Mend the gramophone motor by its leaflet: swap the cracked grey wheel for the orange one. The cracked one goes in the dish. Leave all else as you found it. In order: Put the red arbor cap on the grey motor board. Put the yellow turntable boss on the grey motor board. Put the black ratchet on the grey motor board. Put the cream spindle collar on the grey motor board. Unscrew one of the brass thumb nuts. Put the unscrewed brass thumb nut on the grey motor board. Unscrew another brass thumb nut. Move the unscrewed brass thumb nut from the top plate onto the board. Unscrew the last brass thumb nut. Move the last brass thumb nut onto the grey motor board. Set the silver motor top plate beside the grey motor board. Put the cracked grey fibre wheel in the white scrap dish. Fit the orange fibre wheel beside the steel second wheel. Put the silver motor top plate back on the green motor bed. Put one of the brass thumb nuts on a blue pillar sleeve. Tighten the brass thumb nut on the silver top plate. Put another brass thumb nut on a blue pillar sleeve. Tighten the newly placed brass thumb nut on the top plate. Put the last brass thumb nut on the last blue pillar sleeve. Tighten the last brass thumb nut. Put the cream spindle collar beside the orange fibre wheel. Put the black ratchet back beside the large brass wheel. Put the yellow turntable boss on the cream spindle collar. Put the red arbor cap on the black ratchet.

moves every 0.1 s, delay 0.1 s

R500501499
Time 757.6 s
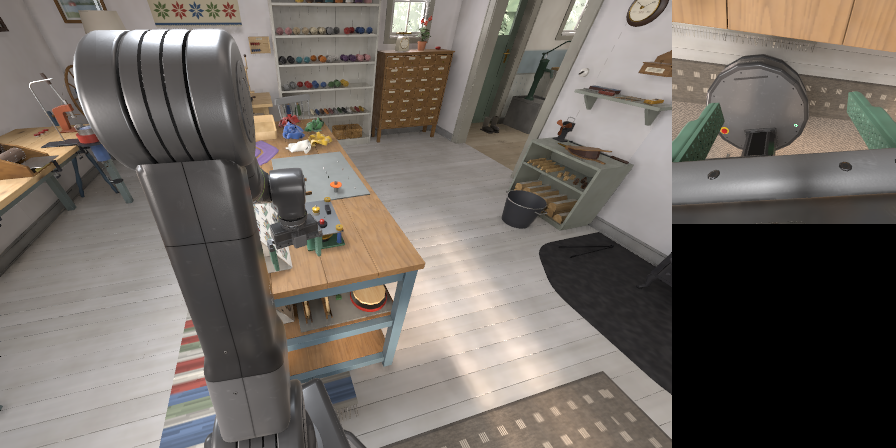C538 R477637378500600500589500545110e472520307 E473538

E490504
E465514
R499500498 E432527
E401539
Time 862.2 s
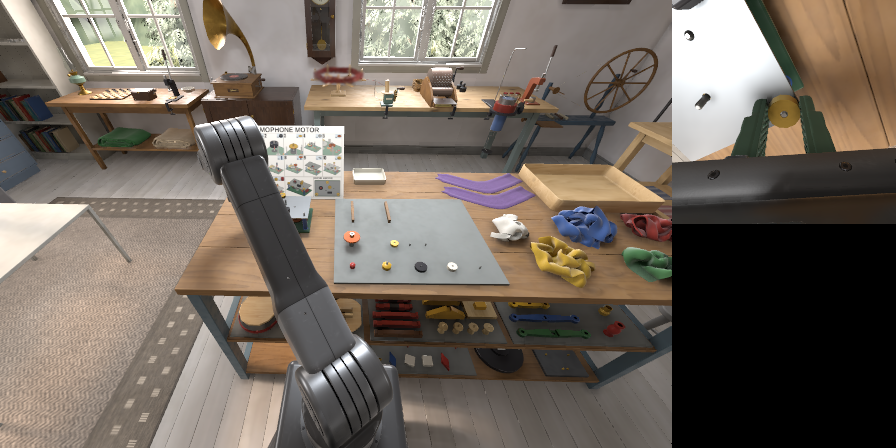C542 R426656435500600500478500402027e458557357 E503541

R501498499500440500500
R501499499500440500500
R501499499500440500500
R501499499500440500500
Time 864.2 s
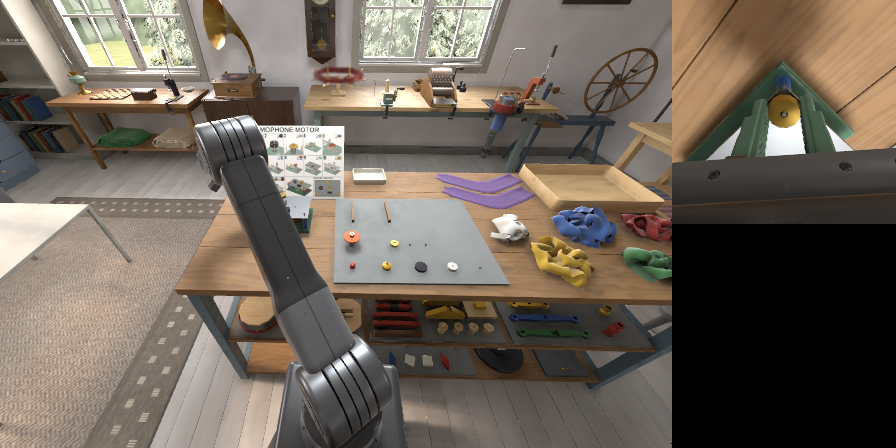C542 R426655435500600500413500549027e458557357 E503541

R502498500501442500500
R502499500501453500500
R502499500501466500500
R502499500500481500500
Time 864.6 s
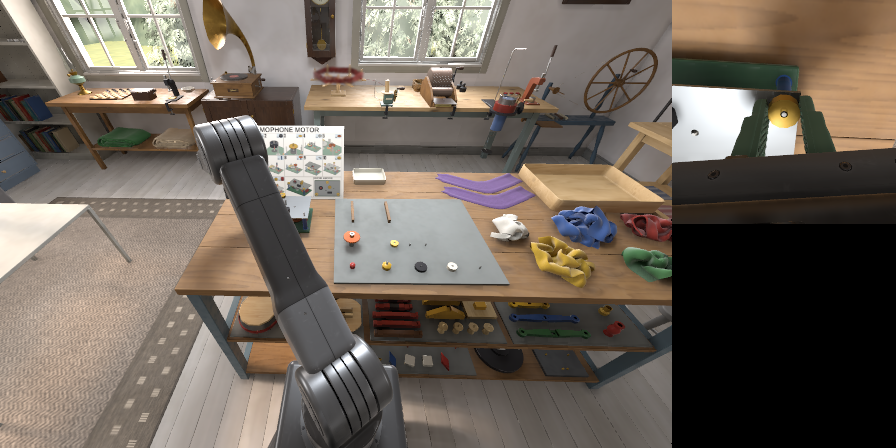C542 R426655434500600500403500476027e458557357 E503541

hold
hold
hold
R502499500501500500515
R502499500501500500508
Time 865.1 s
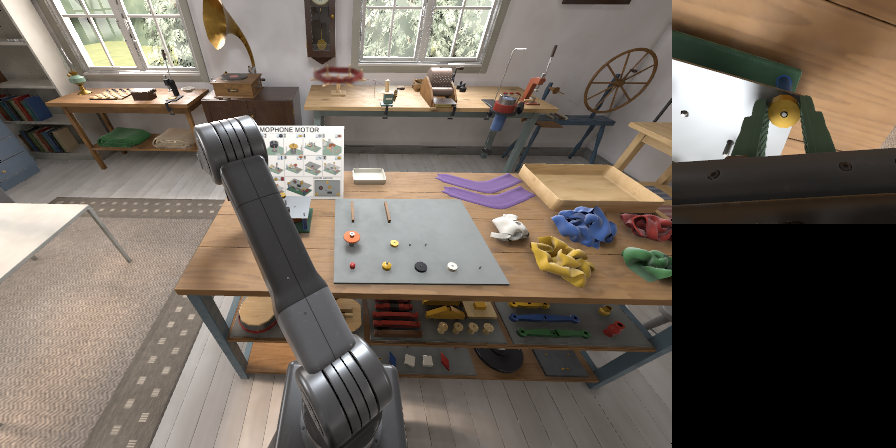C542 R426655434500600499406500465027e458557357 E503541

hold
hold
hold
hold
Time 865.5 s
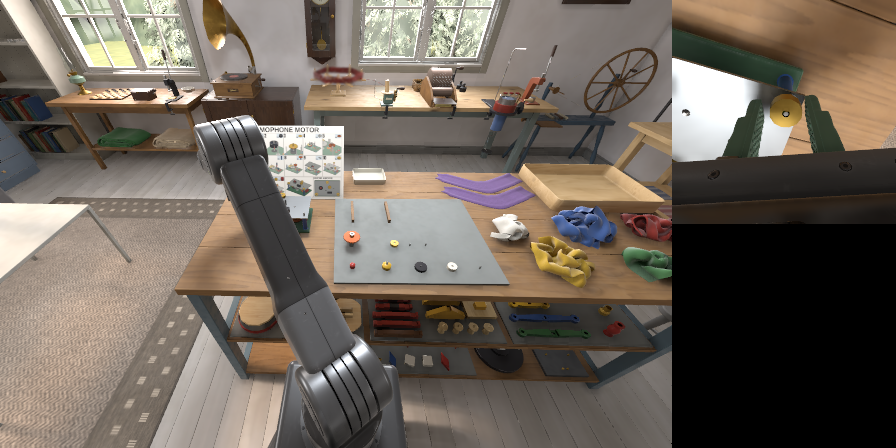C542 R426655435500600500406500465035e458557357 E503541

R500498499500510500500
R500498499500526500500
R500499499500541500500
R501499499500552500500
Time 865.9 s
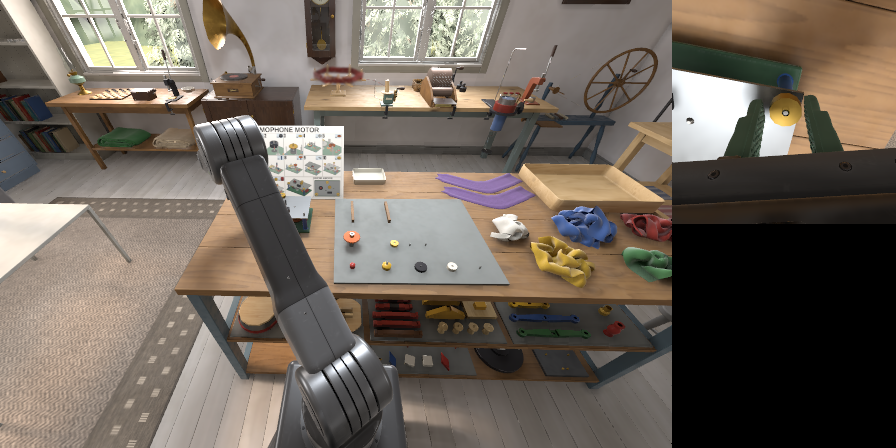C542 R426655435500600500401500489035e458557357 E503541

R501499499500558500500
R501499499500560500500
R501499499500560500500
R501499499500560500500
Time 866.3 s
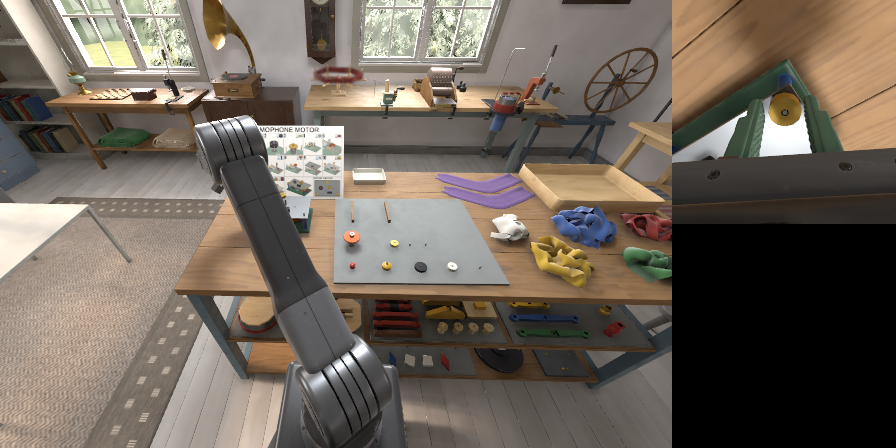C542 R426655435500600500426500568035e458557357 E503541

R501499499500560500500
R501499499500559500500
R501499499500559500500
R501499499500560500500
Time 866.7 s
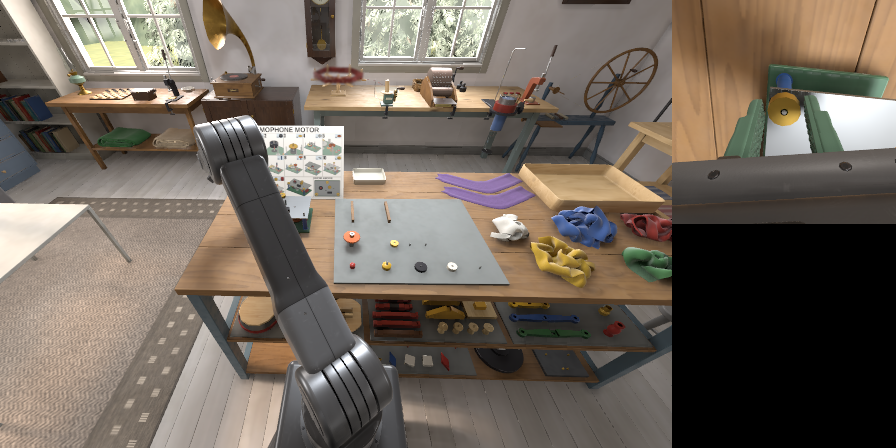C542 R426655435500600500505500600035e458557357 E503541

R501499499500560500500
R501499499500560500500
R501499499500560500500
R500499499500560500500
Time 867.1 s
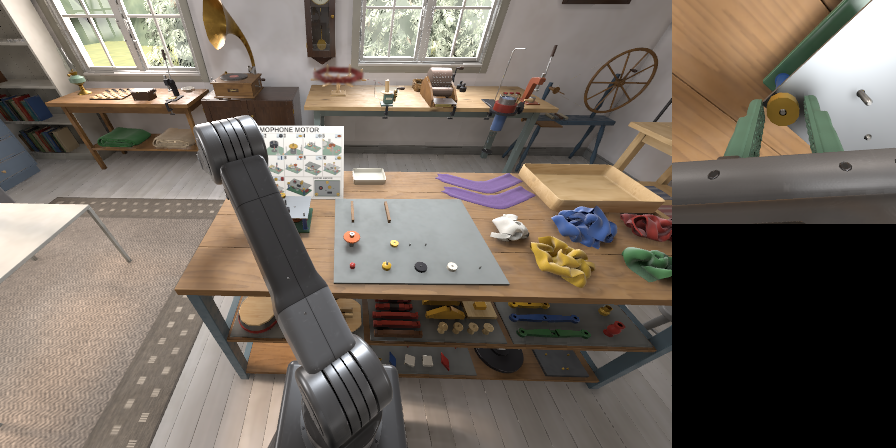C542 R426655435500600500581500559035e458557357 E503541

R500499499500560500500
R501499499500560500500
R501498499500560500500
R501498499500560500500
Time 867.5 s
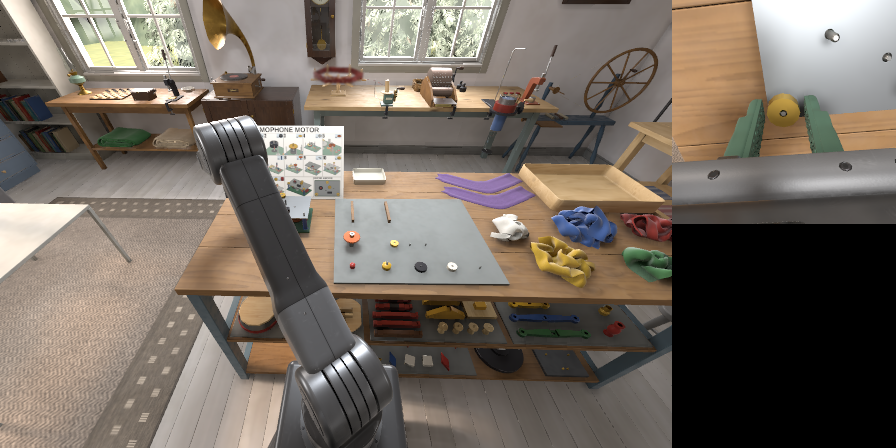C542 R426655435500600500597500474035e458557357 E503541

R501499499500560500500
R501499499500560500500
R501499500501556500500
R501499500501548500500
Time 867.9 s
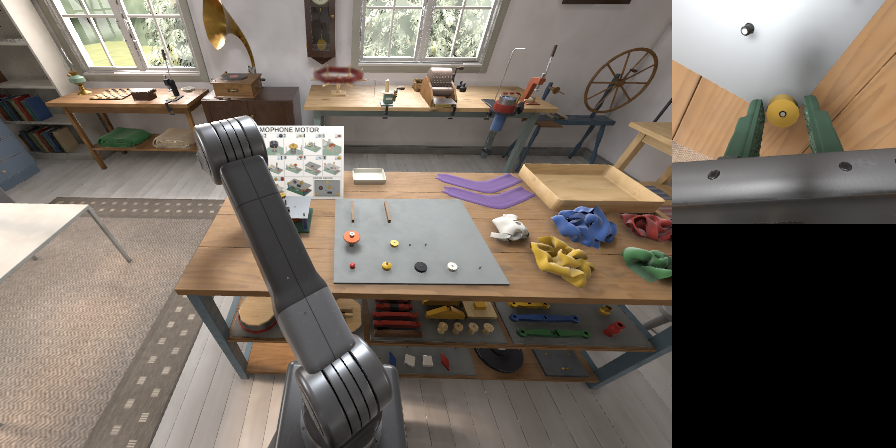C542 R426655435500600499542499409035e458557357 E503541

R501499499500534500465
R501499499500516500500
hold
hold
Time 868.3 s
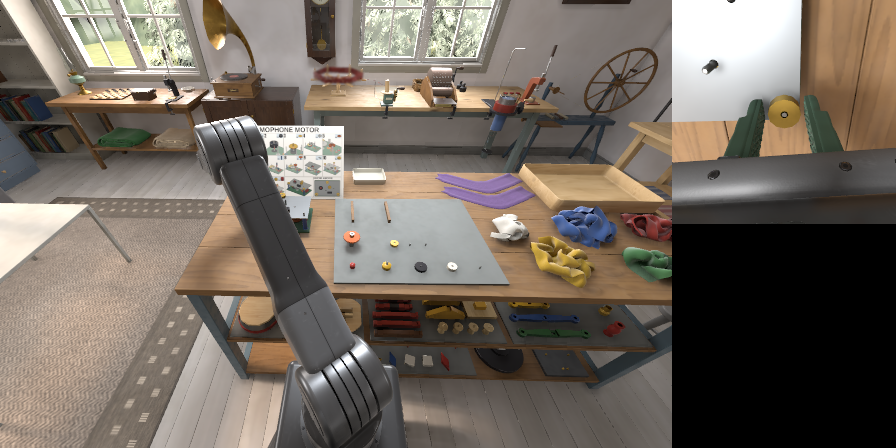C542 R426655435500600500502500400033e458557357 E503541

hold
hold
R500499499500491501500
R500499499500475501500
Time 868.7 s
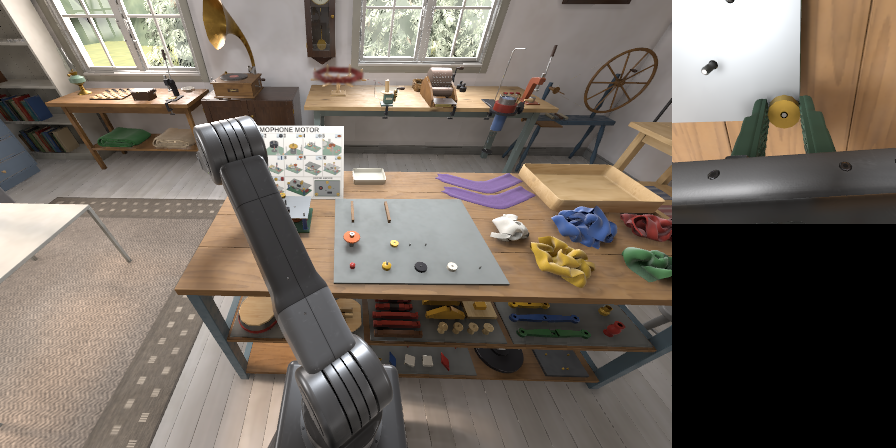C542 R426655435500600500507500400026e458557357 E503541

R500499499500459501500
R501499499500447500500
R501499499500442500500
R501499498500440500500
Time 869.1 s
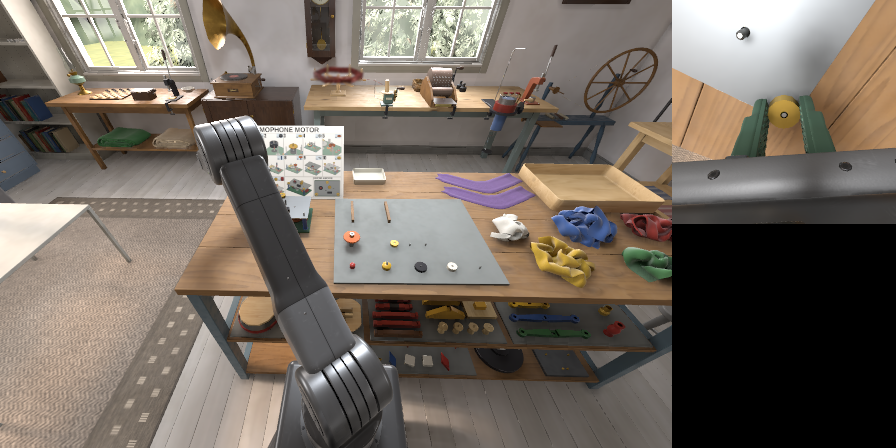C542 R426655435500600500571500430026e458557357 E503541

R501499498500440500500
R501499498500440500500
R501499498500440500500
R502499498500440500500
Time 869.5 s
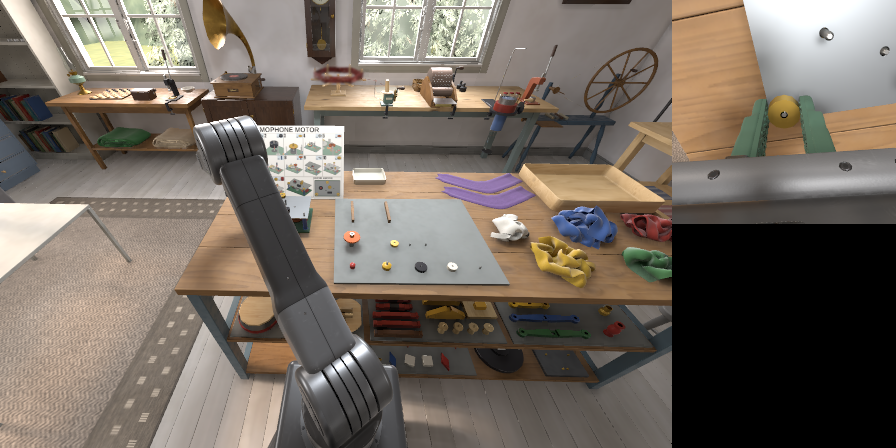C542 R426655435500600500599500511026e458557357 E503541

R502499498500440500500
R502499498499440500500
R502499498499440500500
R503499498500440500500
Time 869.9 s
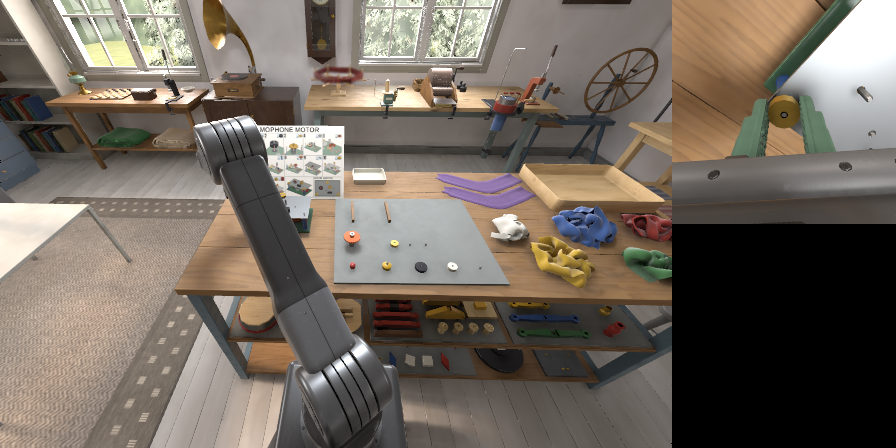C542 R426655435500600500554500584026e458557357 E503541

R503499498500440500500
R503499498500440500500
R503499499500440499500
R503499499500440499500
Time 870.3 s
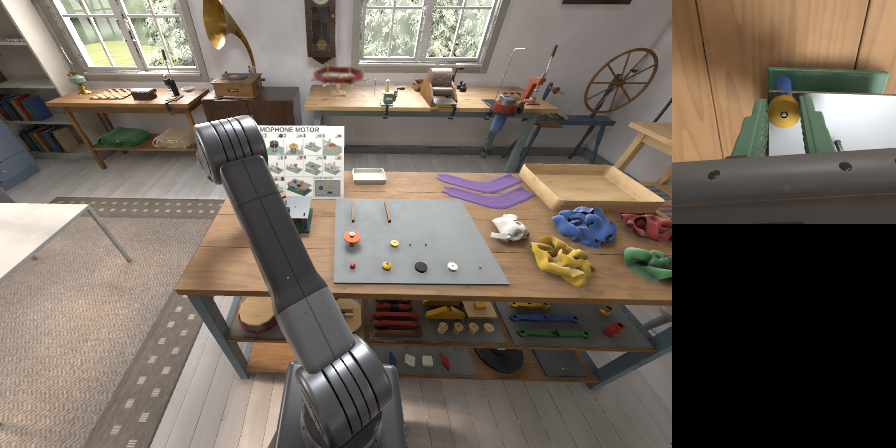C542 R426655435500600500469500595026e458556357 E503541

R503499499500440499500
R503499500500441500500
R503499500500441500500
R503499500501440500500
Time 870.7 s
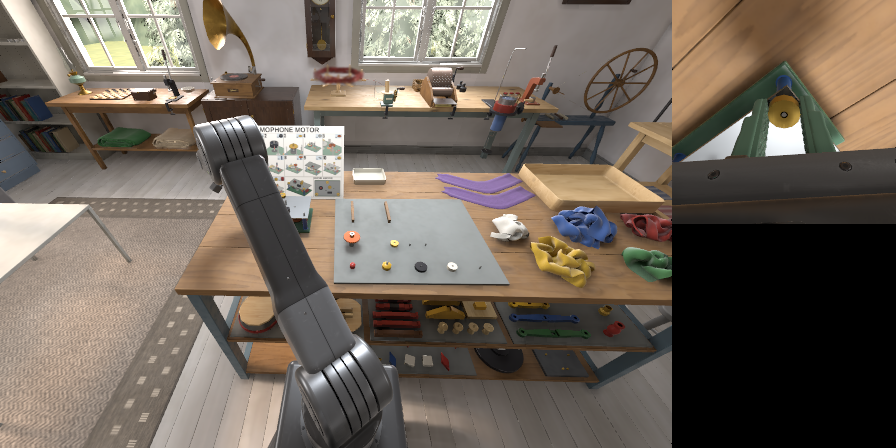C542 R426655434500600500407500537026e458557357 E503541

R502499500501444500500
R502499500501451500500
R502499500501466500500
R502499500500484500500
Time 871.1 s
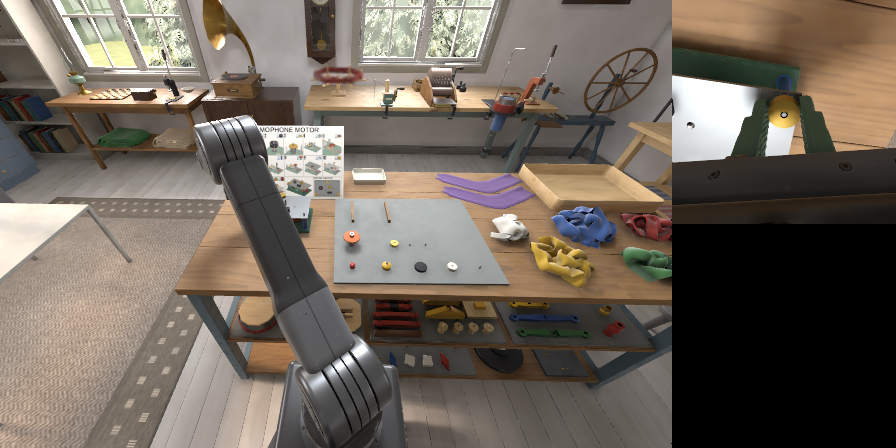C542 R426655434500600500405500468026e458556357 E503541

hold
hold
R502499500501500500515
R501499500501501500508
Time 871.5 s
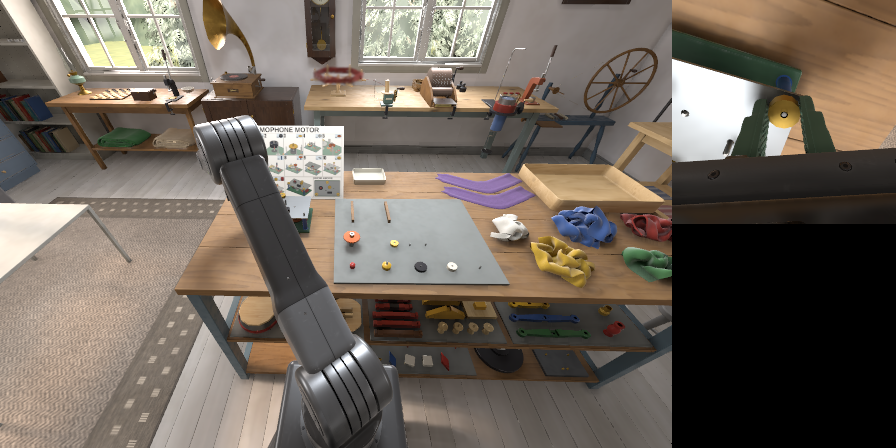C542 R426655434500600500407500464026e458556357 E503541

R501499500500501500500
hold
R502499500500503500500
R501498499500517500500
